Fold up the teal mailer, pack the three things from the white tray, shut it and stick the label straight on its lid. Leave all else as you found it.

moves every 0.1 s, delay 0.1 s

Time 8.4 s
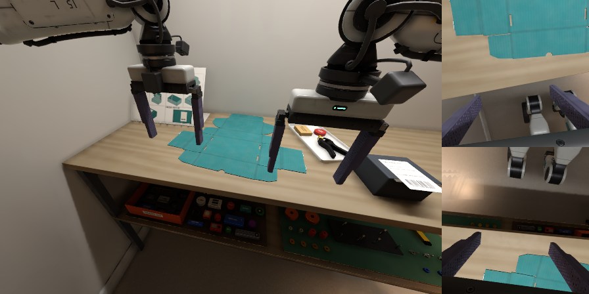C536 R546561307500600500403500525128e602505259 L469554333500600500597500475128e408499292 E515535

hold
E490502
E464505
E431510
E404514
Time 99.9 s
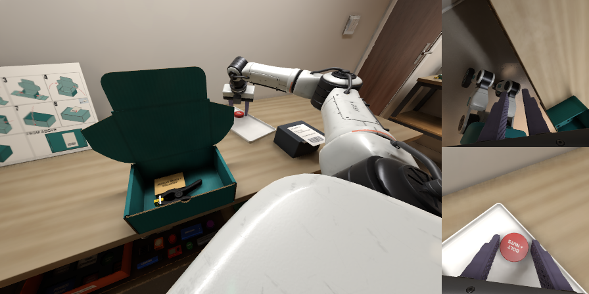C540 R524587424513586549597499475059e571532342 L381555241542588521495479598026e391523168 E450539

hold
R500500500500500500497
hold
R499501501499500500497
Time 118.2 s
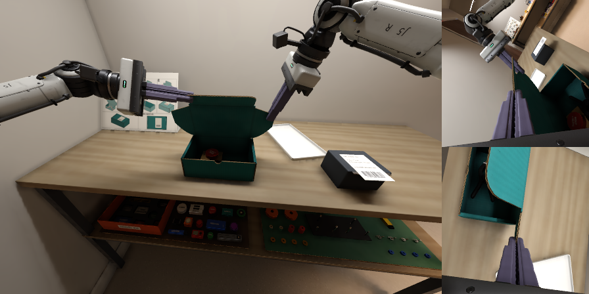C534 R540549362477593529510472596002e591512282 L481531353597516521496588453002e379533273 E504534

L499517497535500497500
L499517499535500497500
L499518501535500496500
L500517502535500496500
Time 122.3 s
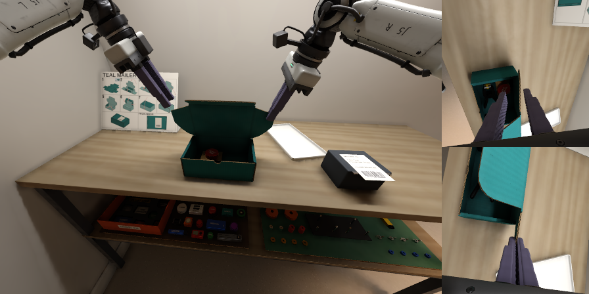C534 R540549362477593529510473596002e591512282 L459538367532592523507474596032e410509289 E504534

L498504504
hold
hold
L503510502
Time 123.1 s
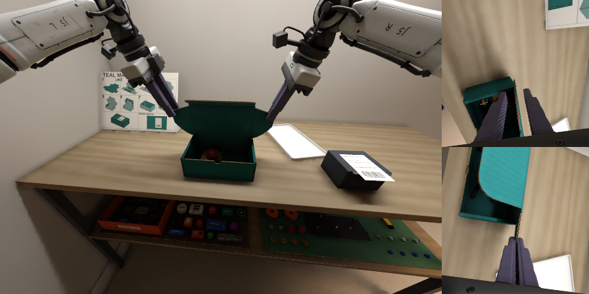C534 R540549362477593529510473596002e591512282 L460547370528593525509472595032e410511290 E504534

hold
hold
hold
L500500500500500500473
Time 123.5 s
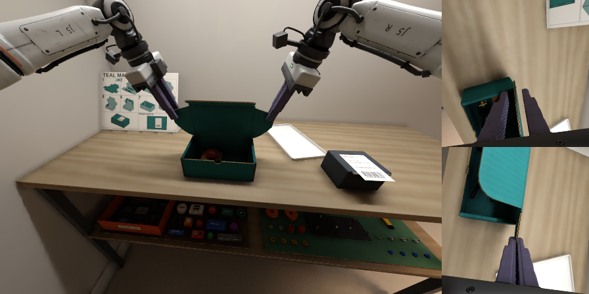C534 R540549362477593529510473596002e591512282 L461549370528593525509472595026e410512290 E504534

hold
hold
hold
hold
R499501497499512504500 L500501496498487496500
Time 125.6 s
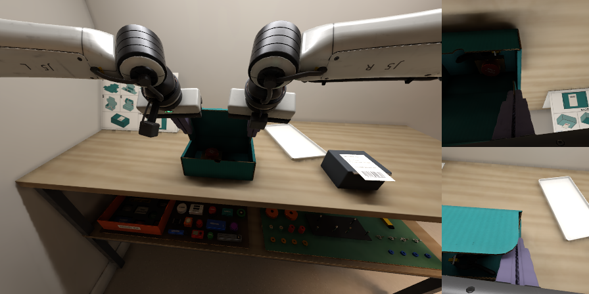C534 R524557348509573568598504483002e587499276 L474557353503573568400503502002e403500280 E504534

R502525489525496494500 L496524488526505501511e489516504
R502519492518496495500 L498518492518504501500e496515508
R501509496 L501507496507502500500
L501500499
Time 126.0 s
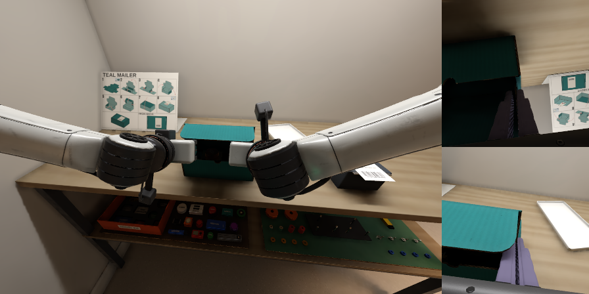C534 R524566343509546588599501490002e586500277 L473566348508546588400501509013e398506280 E504534

hold
hold
hold
L500499499
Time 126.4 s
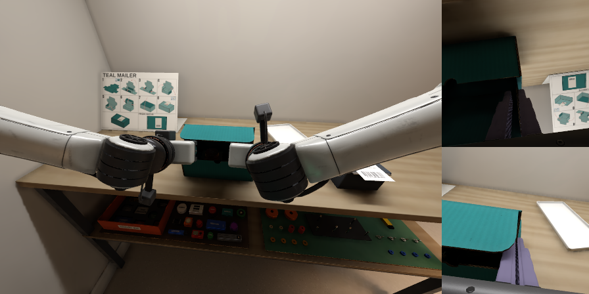C534 R524566344509547588599501489002e585501278 L473566348508547588400501509013e398506280 E504534

L499495490
L496490482
L486491488
L475495500e473506479
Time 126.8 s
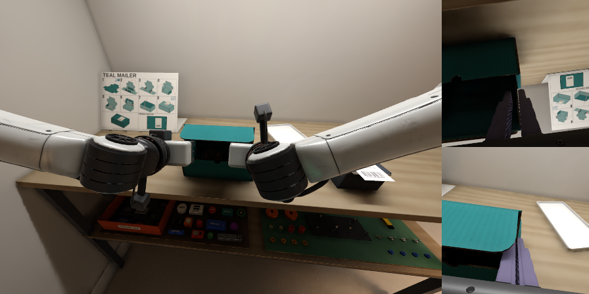C534 R524566344509547588599501489002e585501278 L470562344508547588400501509013e394506276 E504534

L472494504498504503500e468507471
L476488504496508506511
L483482505494512508500
L490479507492516509523e480509476
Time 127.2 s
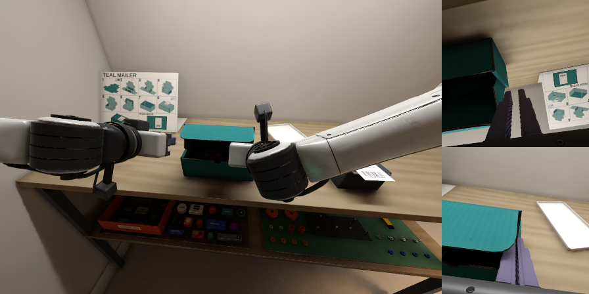C534 R524565344509547588599501489002e585501278 L460557345514553584402495520013e381508263 E504534

L500477507492518510500e491504488
L509477506492519510533
L518478505491520511500
L523480504490522511509
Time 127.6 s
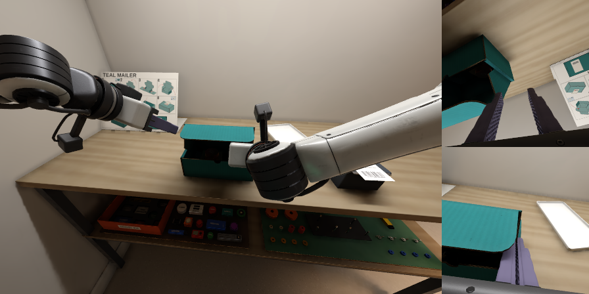C534 R524565344509547588599501489002e585500278 L463547348527566570413485548047e381506261 E504534

L530484502489525511500
L536488500488527512500
L542492498487531513500
L547496495486535513500
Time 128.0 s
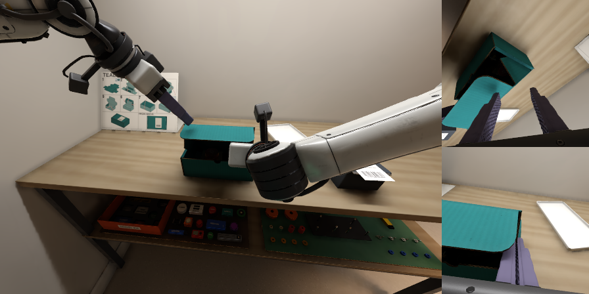C534 R524565344509547588599501489002e585500278 L478541348537583542444484581056e396500274 E504534

L547501492486536512500
L545505489486535511500
L538507489488532509500
L530507490491528507500
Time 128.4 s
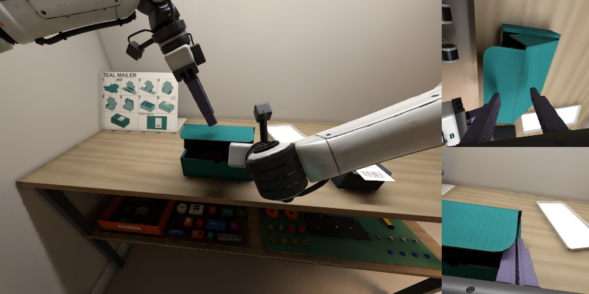C534 R524565343509547588599501489002e585500278 L496542344535593506489497599056e418501287 E504534

L517504494495517504500
hold
L499500501500500500500
hold
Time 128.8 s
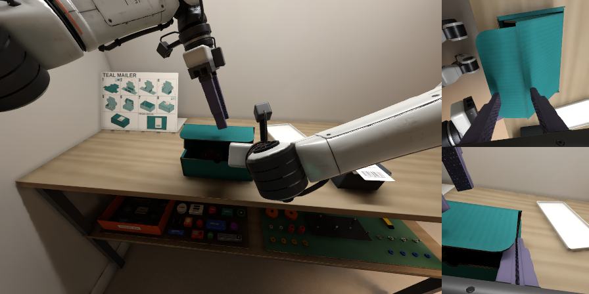C534 R524565344509547588599501489002e585500278 L502544342530595493510504599056e435503293 E504534

hold
L500504500499500500500
L499508499498500500500
L500510498497500500500
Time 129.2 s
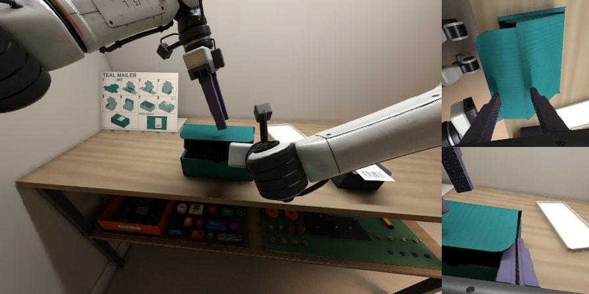C534 R524565344509547588599501489002e585500278 L502545342530595492510506599056e435504293 E504534

R500501501500500500511 L500509498
L500506499499500500500
hold
hold
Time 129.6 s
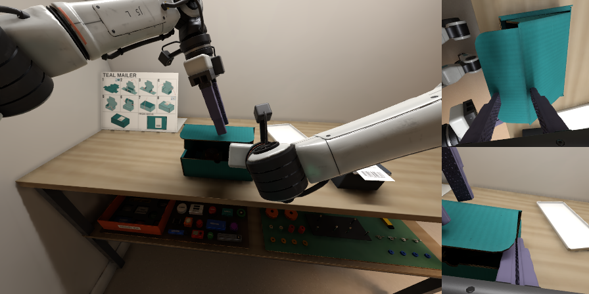C534 R524565344509546588599501489002e585501278 L502548341531595490510508599056e434505294 E504534

hold
hold
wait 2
R498494490
R499489480
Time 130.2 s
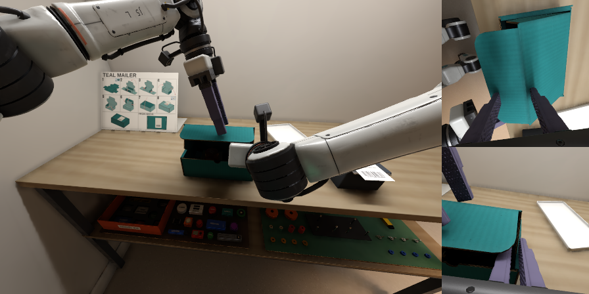C534 R524566344509547588599501489013e585501278 L502548341531595489510508599056e434505294 E504534

R511491479 L500500499
R523496487499499500494
R522501506498492500500
R513505524498483500487e546516480
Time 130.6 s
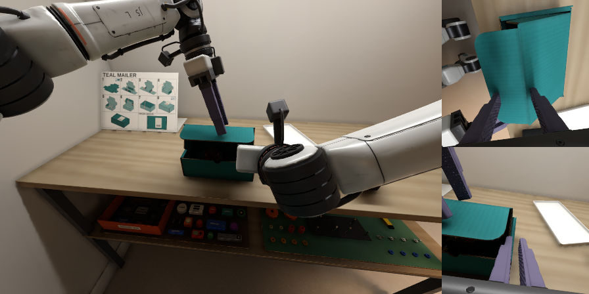C534 R530562336507548588600501492013e597500271 L502548341530595489510508599056e434505294 E504534

R500510532500477499500e540522484
R489514530502476499500e527525493
R491517519502485500500e515520500
R497517506501494500500
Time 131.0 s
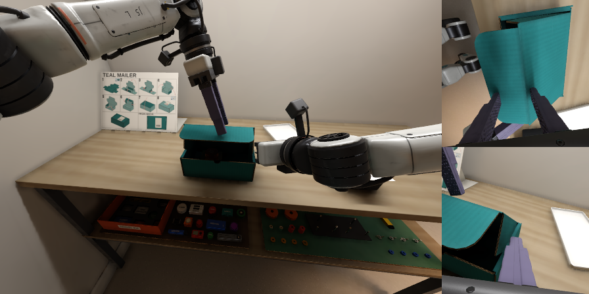C534 R530566348482548586598500520000e608507267 L502548341530595489510508599056e434505294 E504534

R498515500
R499514500
hold
R500513500
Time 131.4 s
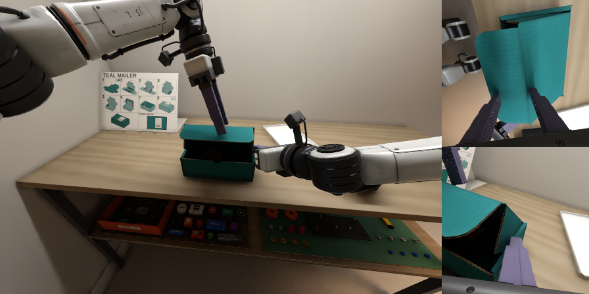C534 R529570350478545587597500525000e610512269 L502548341530595490510508599056e434506294 E504534

hold
hold
L500504502508499499500e481492493
L500507502517499498500
